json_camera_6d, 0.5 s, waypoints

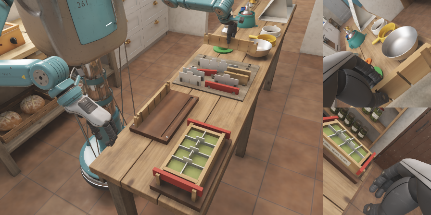R -159 86 693, 6 77 63, 87 27 -42, 22, tips 15 28 125, 24 66 126, 7 65 125. L 333 -330 1218, 6 77 64, -50 57 -65, 7, tips 15 -35 124, 24 -57 126, 6 -58 125. Base. Camera 1479, -6 -77 -63
{"right": {"position": [-0.159, 0.086, 0.693], "rotation": [0.493, -0.575, 0.653, 0.868, 0.270, -0.417], "gripper": 0.022, "thumb": [0.015, 0.028, 0.125], "index": [0.024, 0.066, 0.126], "middle": [0.007, 0.065, 0.125]}, "left": {"position": [0.333, -0.330, 1.218], "rotation": [0.863, 0.280, -0.420, -0.502, 0.574, -0.648], "gripper": 0.007, "thumb": [0.015, -0.035, 0.124], "index": [0.024, -0.057, 0.126], "middle": [0.006, -0.058, 0.125]}, "base": [0.000, 0.000, 0.000]}

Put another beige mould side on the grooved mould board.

{"right": {"position": [-0.159, 0.085, 0.693], "rotation": [0.493, -0.575, 0.653, 0.868, 0.270, -0.417], "gripper": 0.022, "thumb": [0.015, 0.028, 0.125], "index": [0.024, 0.066, 0.126], "middle": [0.007, 0.065, 0.125]}, "left": {"position": [0.240, -0.263, 1.098], "rotation": [0.450, 0.546, -0.706, -0.891, 0.326, -0.315], "gripper": 0.000, "thumb": [0.016, -0.046, 0.121], "index": [0.023, -0.051, 0.124], "middle": [0.006, -0.054, 0.123]}, "base": [0.000, 0.000, 0.000]}
